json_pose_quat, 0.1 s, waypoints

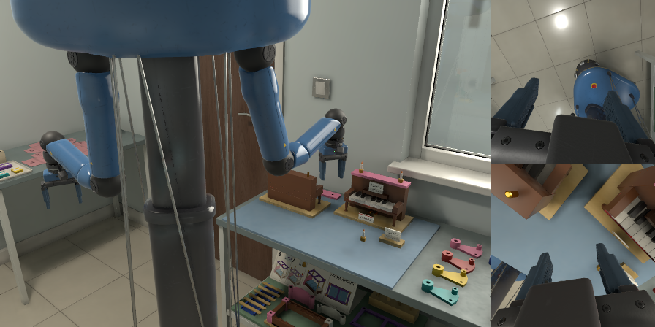R 349 -538 932, 2 0 -100, 12 -99 1, 64. L 310 440 899, 0 0 -100, 30 -95 0, 94. Base. Camera -1088 -81 1563, 93 -8 -37, -10 -100 -1
{"right": {"position": [0.349, -0.538, 0.932], "rotation": [0.003, 0.998, 0.062, 0.010], "gripper": 0.064}, "left": {"position": [0.310, 0.440, 0.899], "rotation": [0.001, 0.989, 0.150, 0.000], "gripper": 0.094}, "base": [0.000, 0.000, 0.000]}

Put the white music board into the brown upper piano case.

{"right": {"position": [0.273, -0.607, 0.931], "rotation": [0.001, 0.993, -0.120, -0.001]}, "left": {"position": [0.310, 0.440, 0.898], "rotation": [0.001, 0.989, 0.147, 0.000]}, "base": [0.001, 0.001, 0.000]}
